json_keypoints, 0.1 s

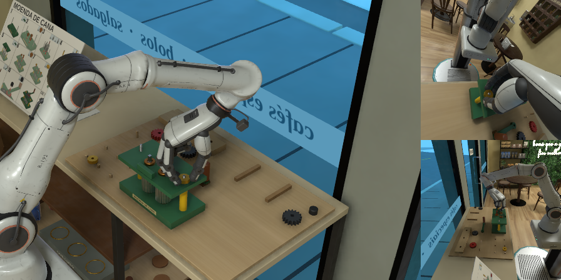R 509 -84 151, -1 -2 -100, -82 58 0, 20, tips 21 45 176, 34 86 178, 8 86 177, -14 62 80, -31 59 72. Base. Camera -379 -1063 1176, 58 58 -57, 73 -68 5
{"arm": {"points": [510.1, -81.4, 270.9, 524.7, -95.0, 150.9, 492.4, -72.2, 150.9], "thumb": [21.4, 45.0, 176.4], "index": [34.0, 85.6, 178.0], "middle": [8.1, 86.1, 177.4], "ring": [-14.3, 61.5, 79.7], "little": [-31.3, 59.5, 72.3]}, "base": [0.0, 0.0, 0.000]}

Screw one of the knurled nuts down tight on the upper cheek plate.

{"arm": {"points": [508.9, -82.5, 271.1, 516.7, -91.4, 151.1, 499.0, -73.8, 151.2], "thumb": [24.2, 69.2, 168.4], "index": [31.2, 73.4, 173.6], "middle": [8.0, 74.7, 172.5], "ring": [-14.4, 61.9, 79.3], "little": [-30.6, 59.0, 72.4]}, "base": [0.0, -0.1, -0.001]}
